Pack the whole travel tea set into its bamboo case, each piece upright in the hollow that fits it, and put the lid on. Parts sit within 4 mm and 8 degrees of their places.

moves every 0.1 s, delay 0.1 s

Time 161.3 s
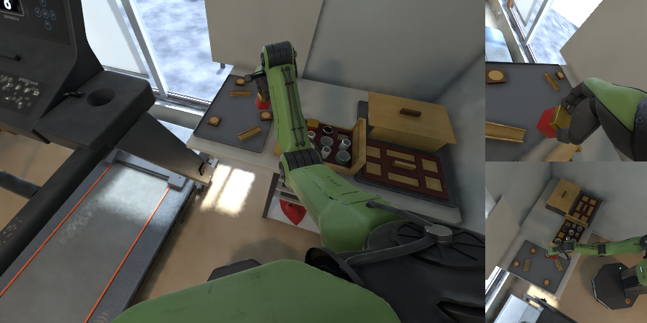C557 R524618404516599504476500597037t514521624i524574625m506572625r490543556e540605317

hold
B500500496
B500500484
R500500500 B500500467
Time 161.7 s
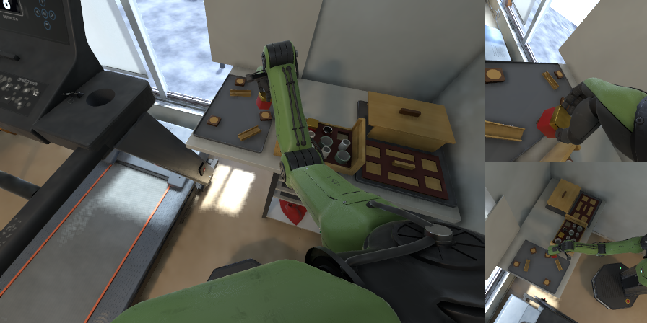C557 R525618404516599504476500597037t514521624i524574625m506572625r490543556e541604317

R502500500500500500500 B500500450
B500500438
B500500432
R500500499 B500500431
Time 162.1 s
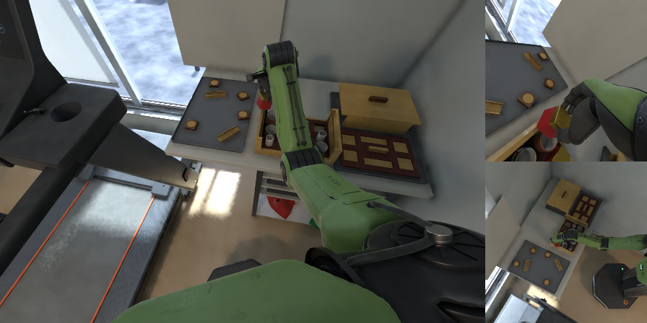C557 R525618404517599504476500597037t514521624i524574625m506572625r490543556e539604317

B500500434
B500500442
B500500455
R499499500 B500500472
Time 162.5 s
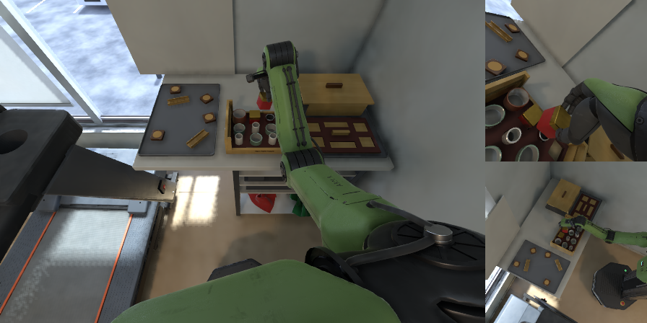C557 R525618404516599504476500597037t514521624i524574625m506572625r490543556e539605317

B500500488
R497499500
hold
R500500500
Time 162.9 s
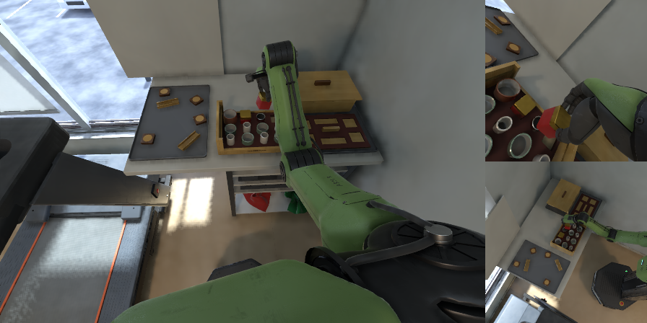C557 R525618404516599504476500597037t514521624i524574625m506572625r490543556e541605317

hold
hold
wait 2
R500505500e500506500
R500514500e500514500
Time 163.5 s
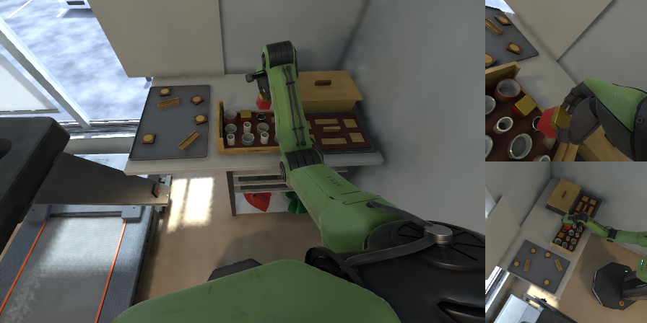C557 R525618404516599504476500597037t514521624i524574625m506572625r490543556e541605317

R500522500e500521499
R500524500e500523499
R500522500e500522500
R499516500e500519501
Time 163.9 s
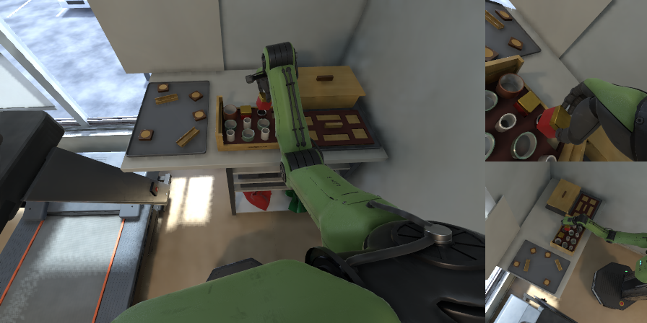C557 R525619404516599504476500597037t514521624i524574625m506572625r490543556e541605316

R499507500
hold
R500499500
hold
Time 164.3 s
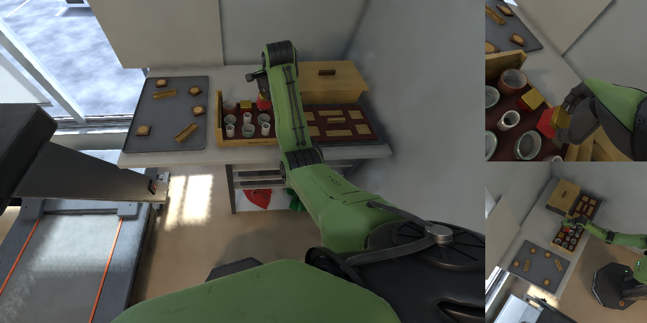C557 R525618404516599504476500597037t514521624i524574625m506572625r490543556e541604317

hold
R507500502500502500500
R515501505500505500500
R526510510500508500500
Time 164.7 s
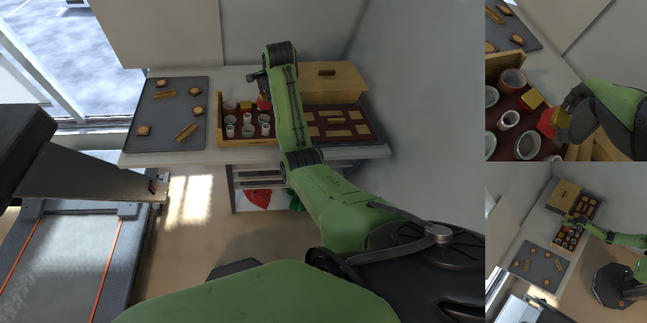C557 R526619404516599504477500597037t514521624i524574625m506572625r490543556e541604317

R533521513500510500500
R530527512500509500500
R521524509500506500500
R511515505500503500500
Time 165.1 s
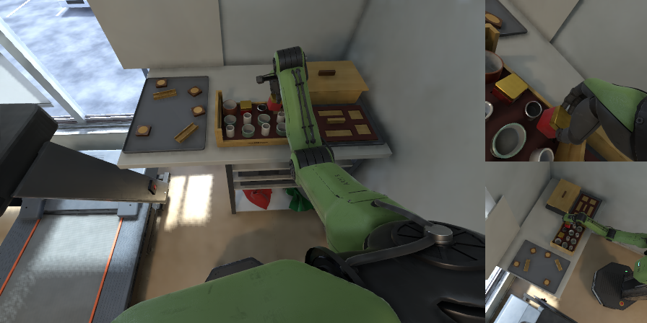C557 R537626409516599502489500599037t514521624i524574625m506572625r490543556e547604317

hold
hold
hold
R500487499500501500500
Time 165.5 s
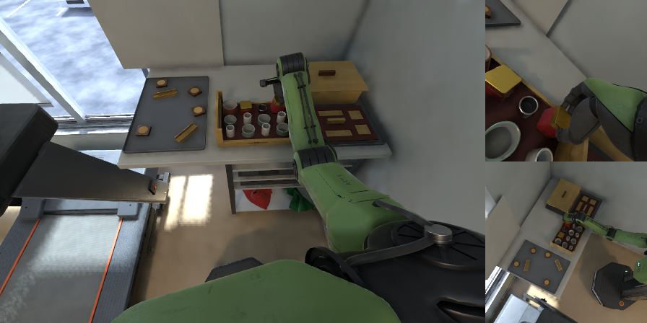C557 R540629411516599501492500600037t514521624i524575625m506572625r490543556e549604318

R501471499
R503456498502502501500
R507452495502504501500
R518458488500508501500
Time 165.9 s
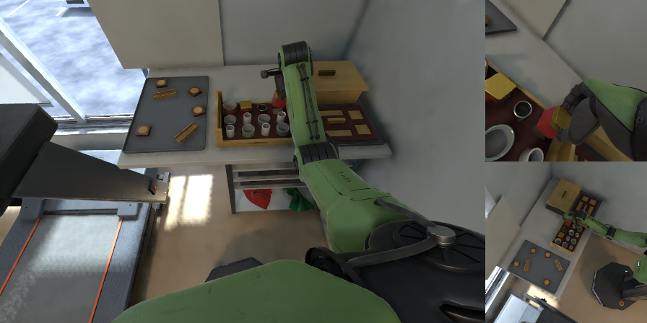C557 R541619410516599502494499600037t514521624i524575625m506572625r490543556e549601320

R530468482499511500500
R534483478499512499500
R531492479499511499500
R519498487499507499500
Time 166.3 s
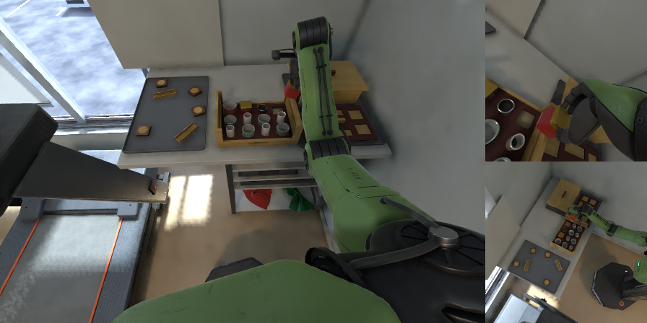C557 R551606403516599500508499600037t514521624i524575625m506572625r490543556e556599320

hold
hold
R500500500
hold
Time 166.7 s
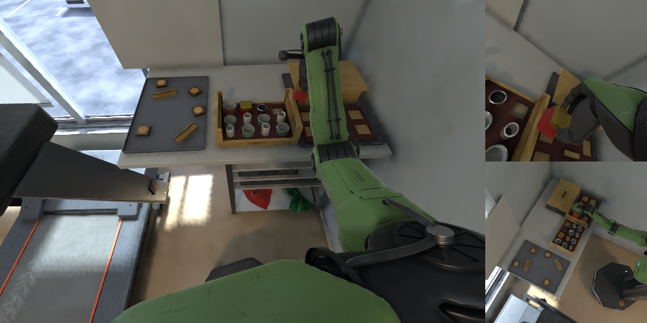C557 R556605400517599498514500599037t514521624i524575625m506572625r490543556e559600319

hold
hold
R500500500
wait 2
B500500504
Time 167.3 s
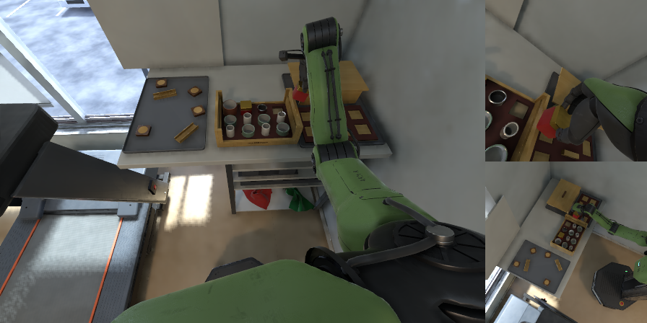C557 R556605400517599498514500599037t514521624i524575625m506572625r490543556e559600319

B500500515
B500500532
R498500500 B500500549
B500500562
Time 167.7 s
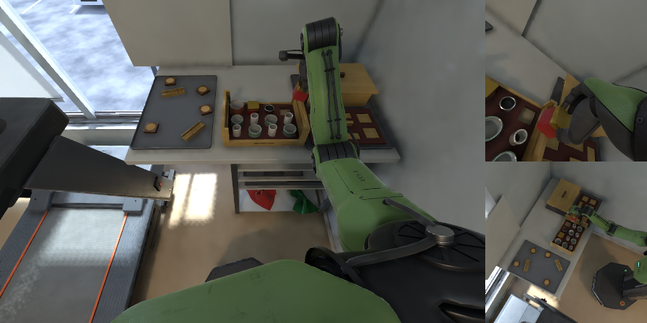C557 R556605400517599498514500599037t514521624i524575625m506572625r490543556e561600318

R498500500 B500500569
B500500571
B500500568
B500500562
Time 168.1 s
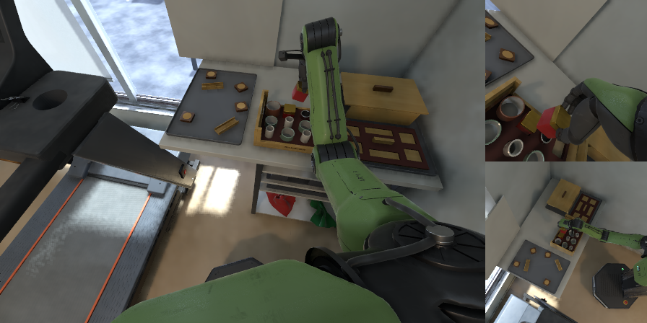C557 R556605400517599498514500599037t514521624i524575625m506572625r490543556e562600318

B500500551
B500500536
R501499500 B500500519
hold
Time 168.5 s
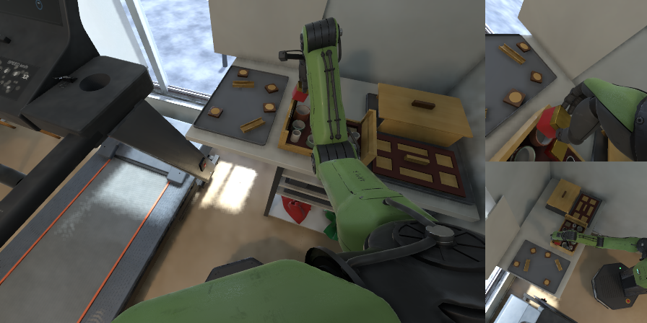C557 R556605400517599498514500599037t514521624i524575625m506572625r490543556e560600319

R501499499
hold
R500500500
hold
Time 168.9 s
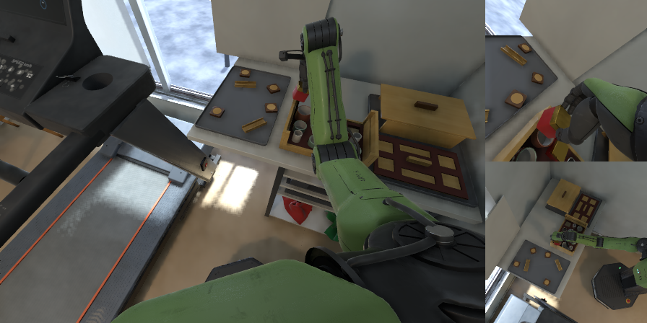C557 R556605400517599498514500599037t514521624i524575625m506572625r490543556e559600319

hold
R501499499
R507498497500502499500
R516497494500504498500
R530503490500506496500
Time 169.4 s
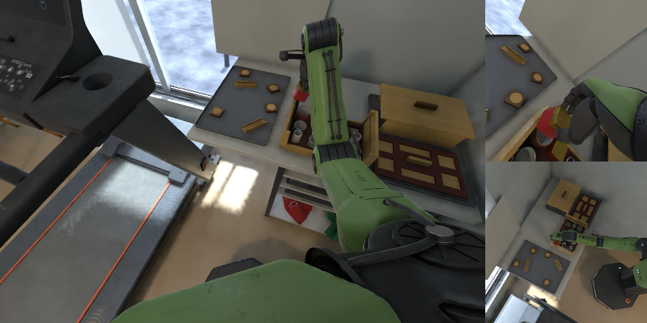C557 R557605400517598498515500599037t514521624i524575625m506572625r490543556e560600319

R542511487499507494500
R552518485498508491500
R556519483499508489500
R558521481499507488500
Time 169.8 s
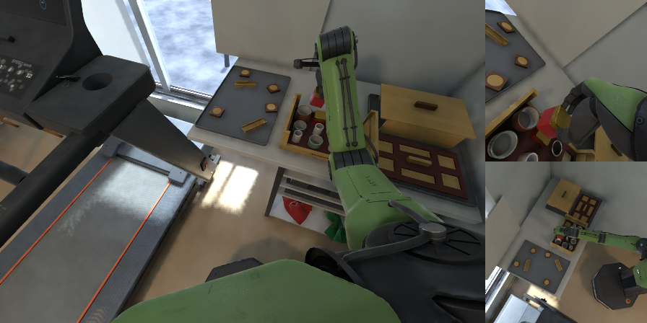C557 R574609395525597495524499597037t514521624i524575625m506572625r490543556e571602314

R558522481498507488500
R555524482498507490500
R549526484499506491500
R536527488499504494500
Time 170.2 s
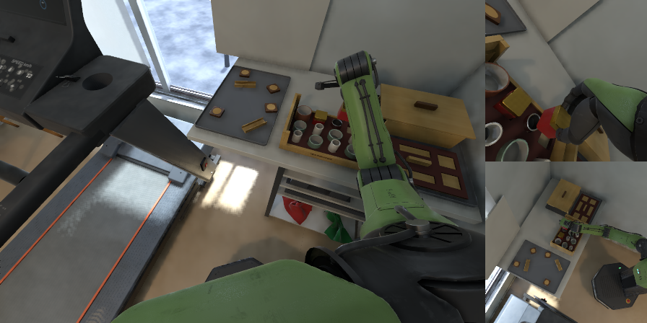C557 R598618388539591489534496594037t514521624i524575625m506572625r490543556e586603304

R522524492499502497500
R509515496
R503505499
hold
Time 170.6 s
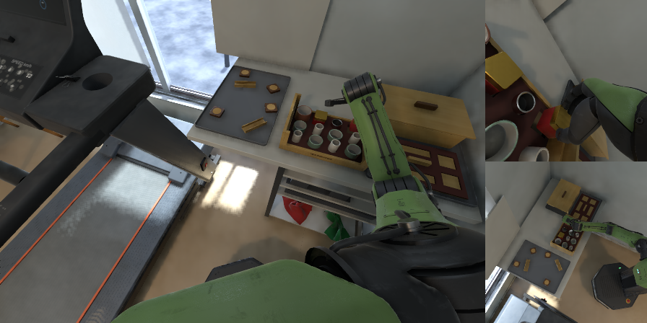C557 R609627384544589487537495593037t514521624i524575625m506572625r490543556e592604297

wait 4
R499499500
hold
R499499500
hold
hold
R497501500501500501500
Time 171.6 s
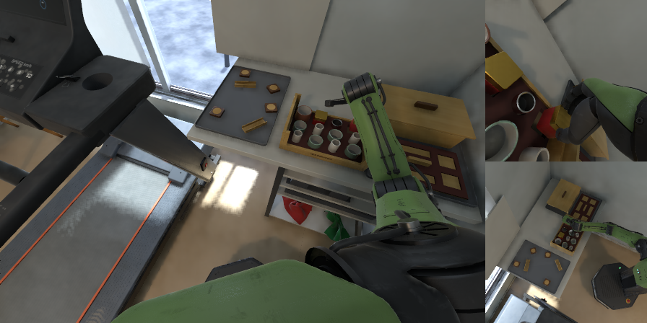C557 R609627384544589487537495593037t514521624i524575625m506572625r490543556e592604297

R496502500
R497503499
R499503499
R502504500
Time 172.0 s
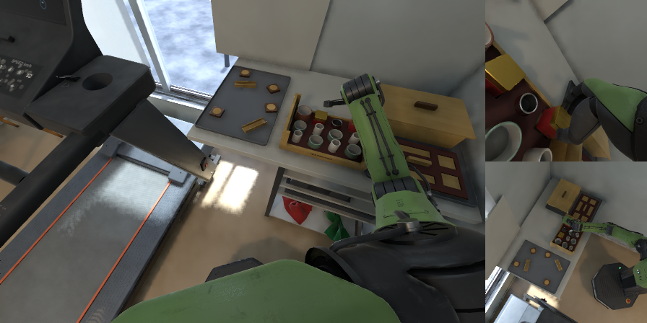C557 R608628384543589488537495593037t514521624i524575625m506572625r490543556e592604297

R503505501
R502505501t503517497i499488498m500494499
R499504500500500501500
R499506499
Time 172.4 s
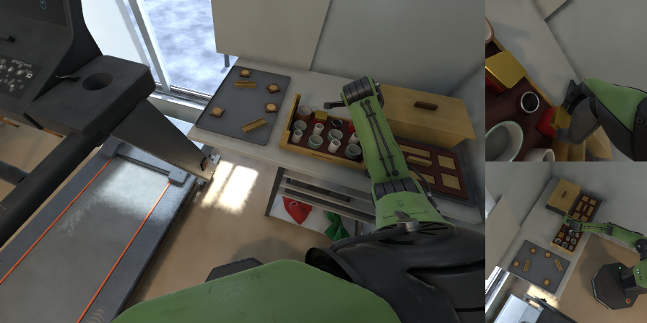C557 R609630384543589488537495593037t514521624i524575625m506572625r490543556e592605297

R500507499
R500506500
R499502500
hold
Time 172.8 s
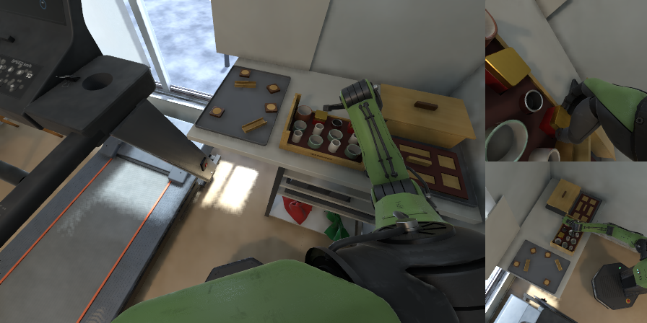C557 R609632384543590488537495593037t515521624i524574626m506572625r490543556e592605296

hold
R499497500
R499493500
R499490500
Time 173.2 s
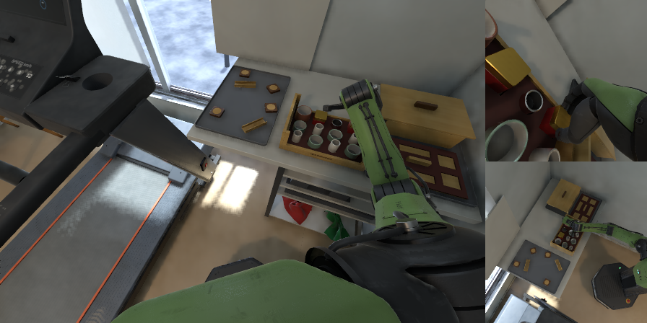C557 R608632384543590488537495593037t515521624i524574626m506572625r490543556e592605296

R499490500500501499500
R500493500
hold
R500499500500500500500
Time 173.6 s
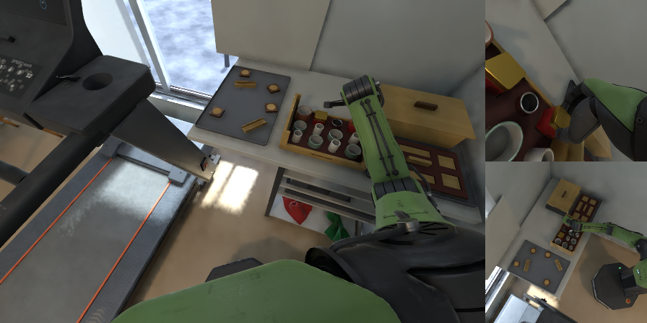C557 R608629384543589487538495592037t515521624i524575626m506572625r490543556e592605297

hold
hold
R498500499500499499500
R498500499500498499500
R500502500
